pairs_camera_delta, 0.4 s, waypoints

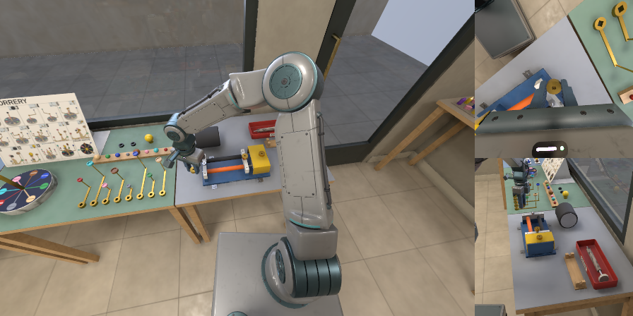R -179 47 712, 0 62 78, -94 -28 22, 26. Base. Camera 695, 0 -62 -78

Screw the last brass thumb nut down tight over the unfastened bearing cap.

position x=+32 y=-43 z=+31 rotation rx=-0.1 ry=-18.6 rz=-23.5 grip=-26 | base forward=+0 left=+0 turn_left=+0.0
